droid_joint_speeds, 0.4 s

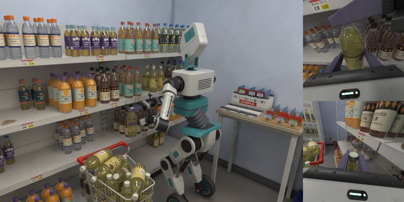R joints 45 -5 -82 84 -1 -23 46, 417 333 841, 39 90 -21, 92 -40 -1, 32. L joints -32 40 -22 127 -52 -51 -96, 403 311 727, 91 21 -36, 22 -97 -1, 79. Torso joints 279. Base. Camera -948 1375 1423, 70 -66 -28, -68 -73 3

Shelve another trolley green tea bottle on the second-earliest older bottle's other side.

[0.00, 0.00, 0.00, 0.00, 0.00, 0.00, 0.00, 1.00, 0.02, 0.01, 0.00, 0.00, 0.04, 0.00, -0.02, 0.10, 0.000, 0.000, 0.000, 0.000]
